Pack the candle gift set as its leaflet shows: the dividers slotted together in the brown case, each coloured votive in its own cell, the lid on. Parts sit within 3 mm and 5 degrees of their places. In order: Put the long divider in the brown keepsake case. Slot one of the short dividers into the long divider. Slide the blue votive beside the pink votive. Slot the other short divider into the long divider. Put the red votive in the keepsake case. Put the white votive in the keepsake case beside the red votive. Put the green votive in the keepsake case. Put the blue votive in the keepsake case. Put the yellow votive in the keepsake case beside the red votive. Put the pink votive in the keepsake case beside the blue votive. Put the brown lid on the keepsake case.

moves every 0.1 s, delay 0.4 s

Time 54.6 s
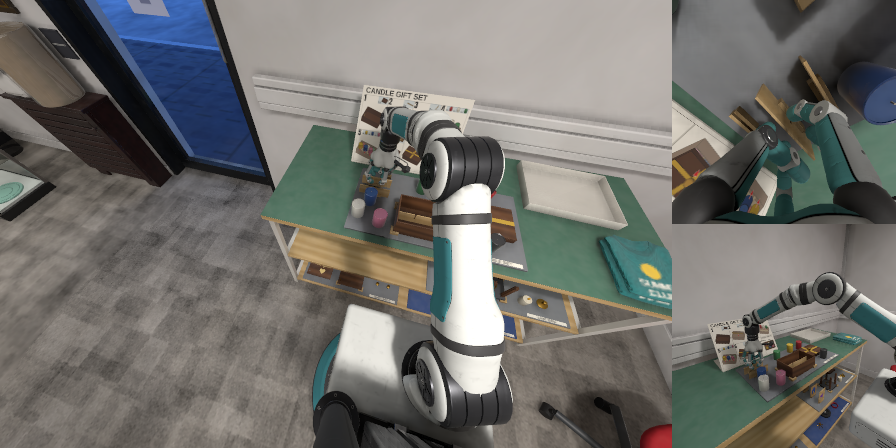C556 R544660417500600500404500528051t500528600i518494646m521530647r479530647l482494646e549562321

Ri493502499l507502499
hold
Ri496501499l504501499
Ri496501498l504501498
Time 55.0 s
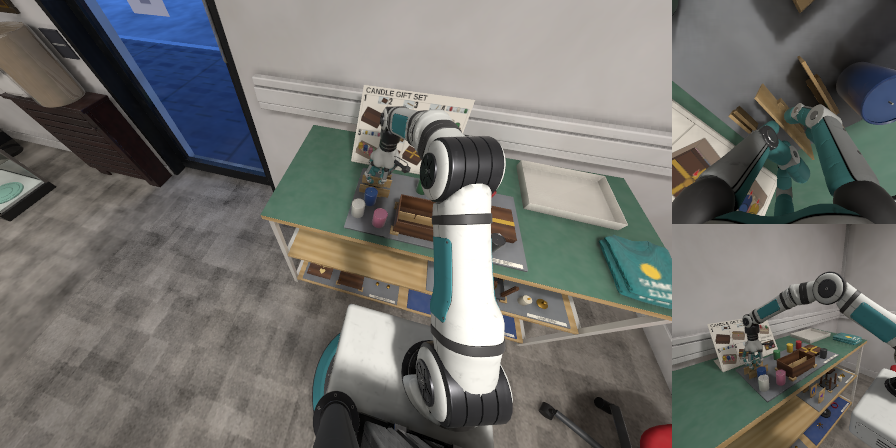C556 R544660416500600500404500528051t500528600i513496647m521530647r479530647l487496647e549562321

Ri494502497l506502497
Ri492502496l508502496
Ri490502494l510502494
Ri489502493l511502493
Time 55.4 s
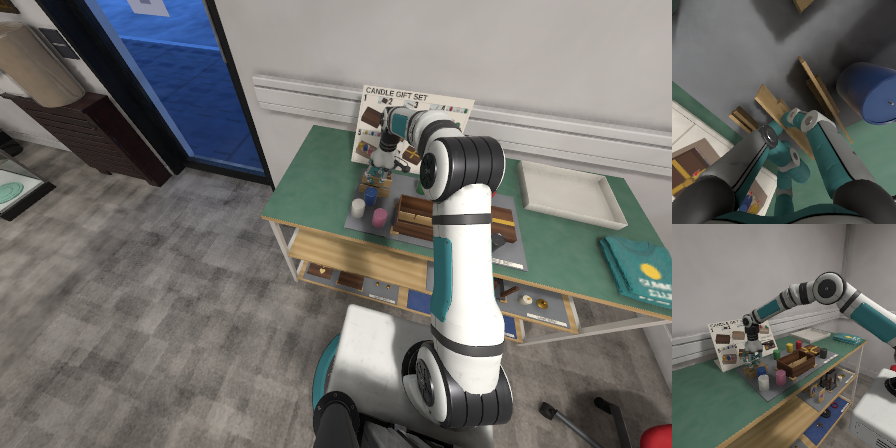C556 R544660416500600500404500528051t500528600i508497647m521530647r479530647l492497647e549562321

R501498499i488501493l512501493
R501493499
R501487498
R505481493500504500500
R510477487500508500500
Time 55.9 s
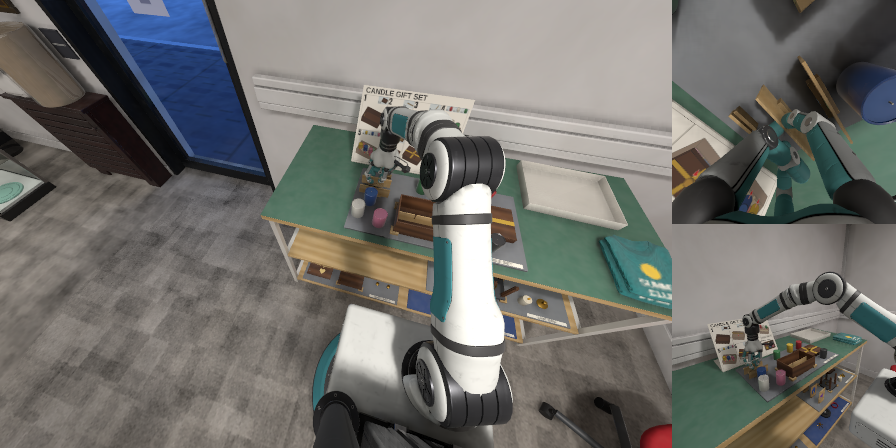C556 R544660416500600500404500528051t500528600i507499646m521530647r479530647l493499646e549562321

R515470480500515500500
R519466474500521500500
R523466470500523500500
R526470467500524500500
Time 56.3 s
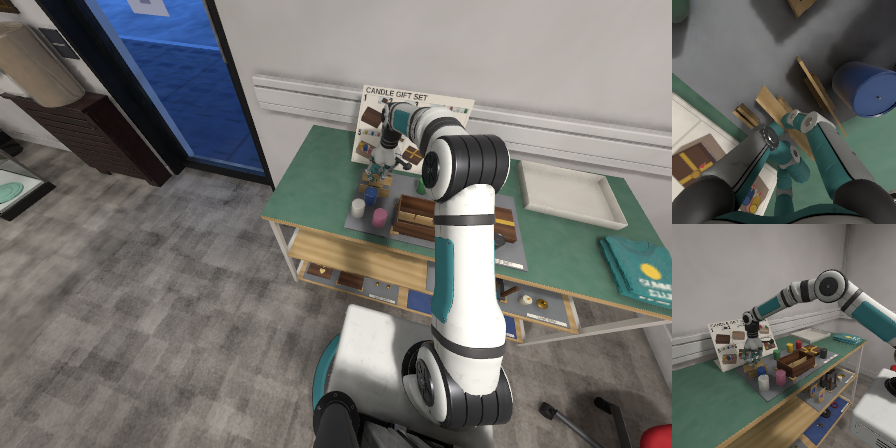C556 R545656415500600500405500530051t500528600i507499646m521530647r479530647l493499646e550559319

R527478464499524500500
R529485461499524500500
R530492460499524500500
R531498460500524500500
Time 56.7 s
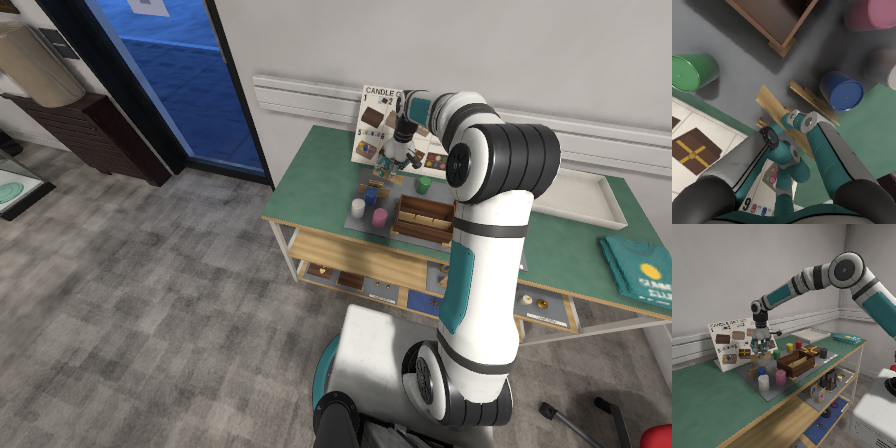C556 R553642405500600501417499556051t500527600i507499646m521530647r479530647l493499646e553548307

R531503460500524500500
R531505460499523500500
R530507461499523500500
R528509463500522500500
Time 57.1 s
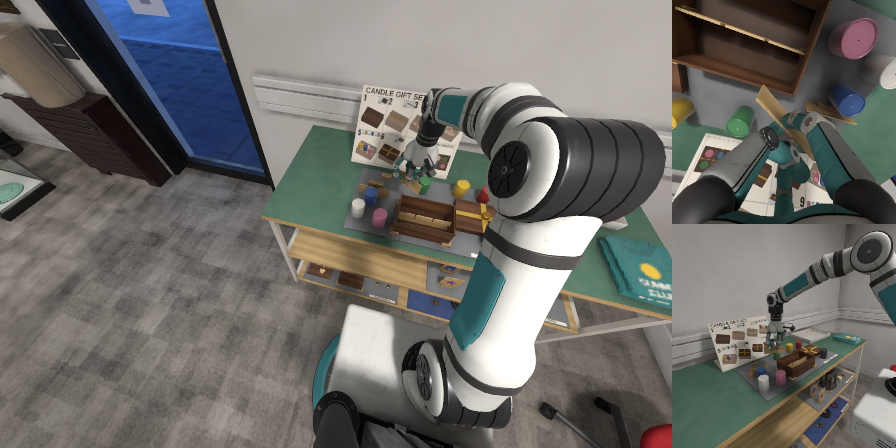C556 R565635389500600501443499582051t500528600i507499646m521530647r479530647l493499646e557538293

R521507471500517500500
R514505480499511500500
R508502490499506500500
R503500497
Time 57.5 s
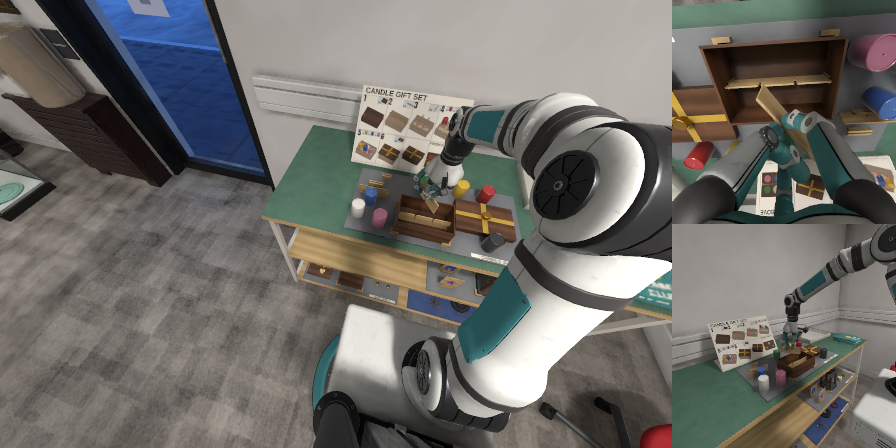C556 R579638372500600501476499597051t500527600i507499646m521530647r479530647l493499646e559532281

hold
hold
R500506498
R499512497
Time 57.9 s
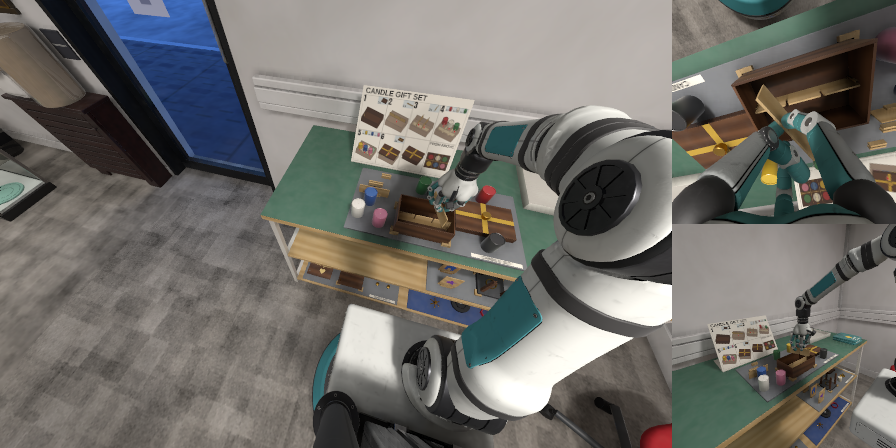C556 R585640363499600501495499600051t500528600i507499646m521530647r479530647l493499646e560531276

R499511497501504499500
R499507498501510499500
R499505499500514500500
R499505499500516501500
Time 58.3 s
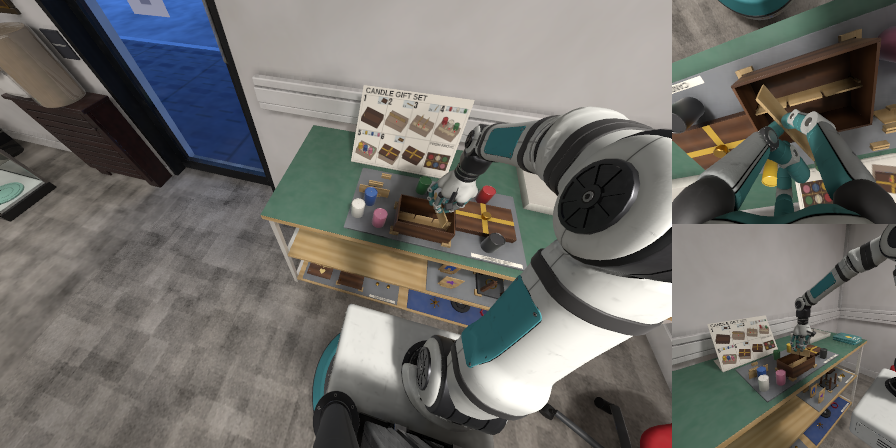C556 R585643363500600500495500600051t500527600i507499646m521530647r479530647l493499646e560531277

R499505500500516500500
R499505499500513500500
R499508499501508500500
R500512499
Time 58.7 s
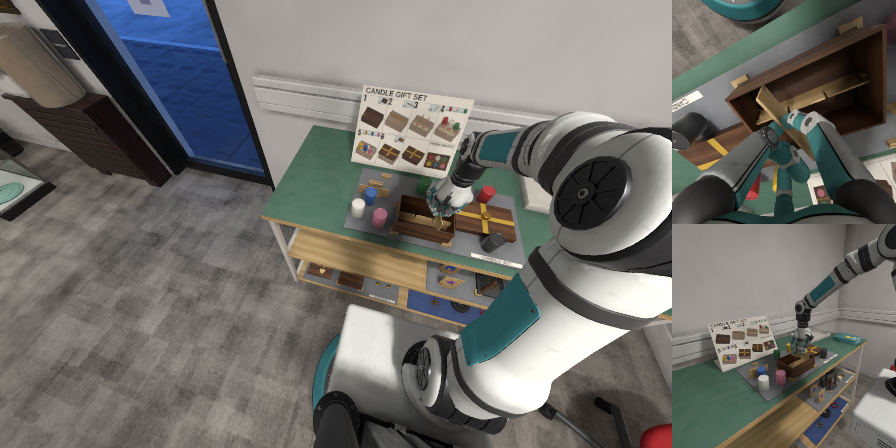C556 R585646363500600501511499599051t500528600i507499646m521530647r479530647l493499646e560531278

R500515499
R500516499
R500514499
R501512498
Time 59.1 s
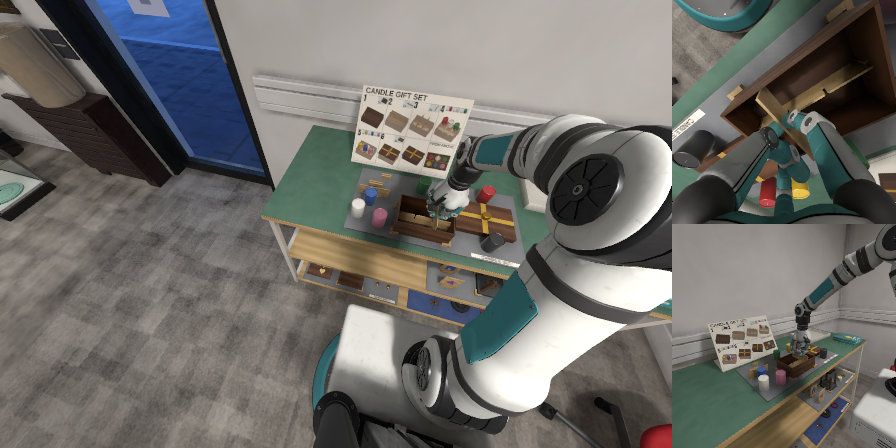C556 R584650363500600501528499596051t500527600i507499646m521530647r479530647l493499646e561532279

R501510498
R500507499
R500503499
hold
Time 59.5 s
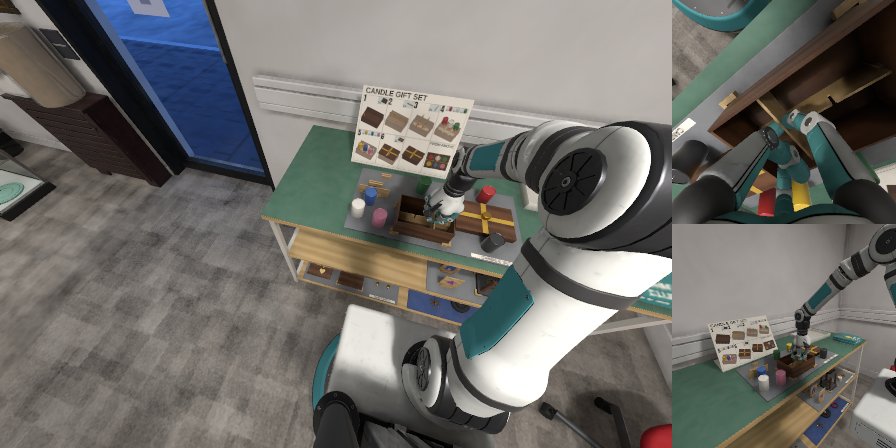C556 R584657363500600501527499596051t500528600i507499646m521530647r479530647l493499646e562533283

R501500499
hold
Ri506498501l494498501
hold
